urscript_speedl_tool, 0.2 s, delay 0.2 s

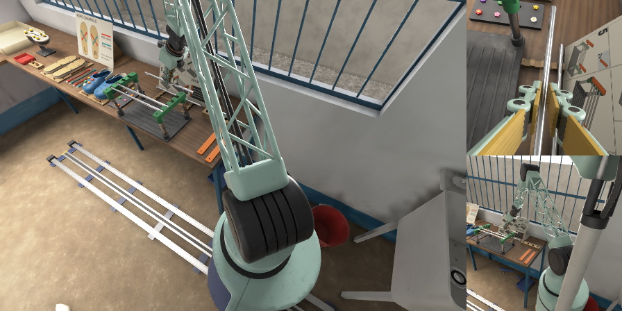R -384 674 1031, -44 85 28, 52 -1 85, 11. Base. Camera 843, 0 81 58, 100 0 0

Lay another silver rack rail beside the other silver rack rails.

speedl(in_tool([0.063, -0.192, -0.103, 0.00, 0.00, 0.00]), a=5)
rq_move(255)
set_base([0.000, 0.000, 0.00])
